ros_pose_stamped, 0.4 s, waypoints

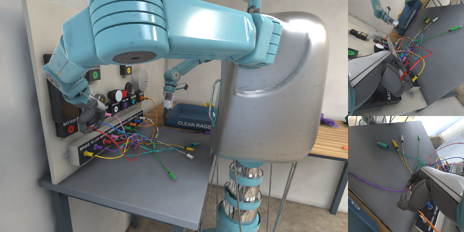R 407 -233 96, 18 -29 -94, -13 94 -31, 12, tips 17 28 106, 17 66 108, 6 43 74. L 494 262 184, 23 0 -97, 0 100 0, 2, tips 17 -35 106, 19 -57 107, 6 -46 62. Base. Camera 92 743 429, 26 -92 -30, -96 -29 4
right_pose: {position: {x: 0.4068, y: -0.2326, z: 0.0960}, orientation: {x: -0.078, y: 0.982, z: -0.152, w: 0.078}}
right_gripper: {position: 0.0120}
right_thumb: {thumb_x: 0.0174, thumb_y: 0.0277, thumb_z: 0.1065}
right_index: {index_x: 0.0174, index_y: 0.0661, index_z: 0.1075}
right_middle: {middle_x: 0.0063, middle_y: 0.0435, middle_z: 0.0737}
left_pose: {position: {x: 0.4941, y: 0.2620, z: 0.1839}, orientation: {x: 0.002, y: 0.993, z: 0.002, w: 0.117}}
left_gripper: {position: 0.0015}
left_thumb: {thumb_x: 0.0171, thumb_y: -0.0349, thumb_z: 0.1058}
left_index: {index_x: 0.0186, index_y: -0.0570, index_z: 0.1070}
left_middle: {middle_x: 0.0064, middle_y: -0.0458, middle_z: 0.0619}
base: {forward: 0.0000, left: 0.0000, turn_left: 0.000}

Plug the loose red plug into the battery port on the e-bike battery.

right_pose: {position: {x: 0.4079, y: -0.2364, z: 0.0800}, orientation: {x: -0.078, y: 0.982, z: -0.152, w: 0.078}}
right_gripper: {position: 0.0125}
right_thumb: {thumb_x: 0.0180, thumb_y: 0.0278, thumb_z: 0.1067}
right_index: {index_x: 0.0174, index_y: 0.0666, index_z: 0.1075}
right_middle: {middle_x: 0.0063, middle_y: 0.0443, middle_z: 0.0732}
left_pose: {position: {x: 0.5257, y: 0.2610, z: 0.1759}, orientation: {x: 0.001, y: 0.988, z: 0.001, w: 0.155}}
left_gripper: {position: 0.0000}
left_thumb: {thumb_x: 0.0177, thumb_y: -0.0430, thumb_z: 0.1025}
left_index: {index_x: 0.0205, index_y: -0.0471, index_z: 0.1001}
left_middle: {middle_x: 0.0064, middle_y: -0.0458, middle_z: 0.0620}
base: {forward: 0.0001, left: 0.0001, turn_left: 0.000}
